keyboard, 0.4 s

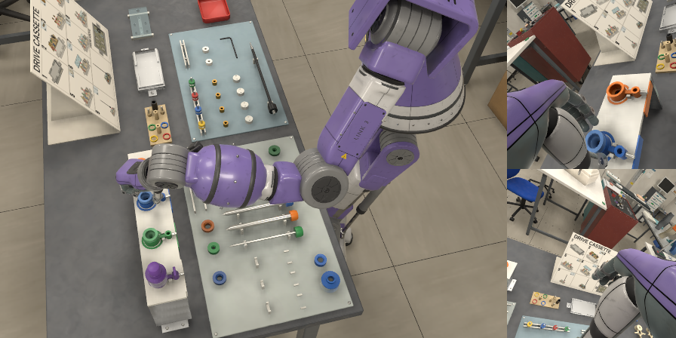R -59 661 953, 0 100 0, -99 0 11, 96, tips 15 -12 123, 21 106 124, 4 106 125, -13 107 122. L -231 987 623, 0 100 0, 85 0 -53, 39, tips 15 -20 124, 24 -73 125, 6 -73 125, -10 -41 65. Base. Camera 1141, 0 82 57, 100 0 0

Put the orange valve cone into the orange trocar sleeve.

L> d60 r10 w54 ring 0 0 1
